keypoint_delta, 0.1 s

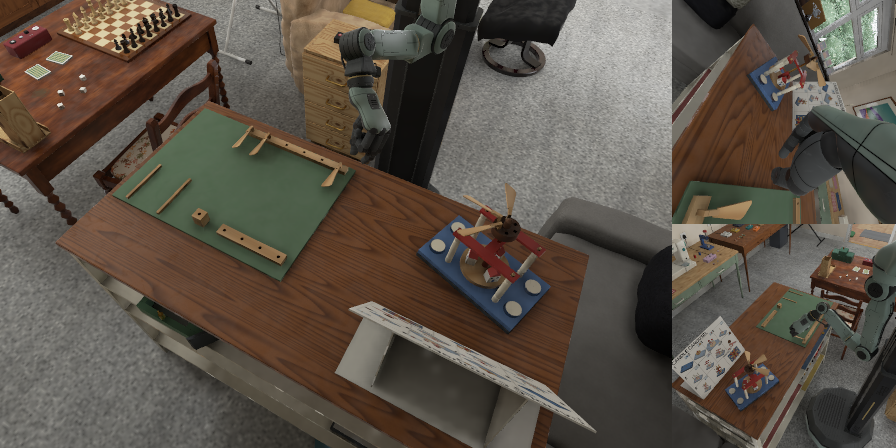R 80 818 789, -32 90 -29, 62 -3 -78, 8, tips 19 37 148, 21 75 150, 8 52 90, -13 48 80. Base. Camera 1851, 2 82 57, 100 -2 0

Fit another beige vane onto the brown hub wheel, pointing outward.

R475523526511502488511503500t500500500i499500500r500500500 B500500500
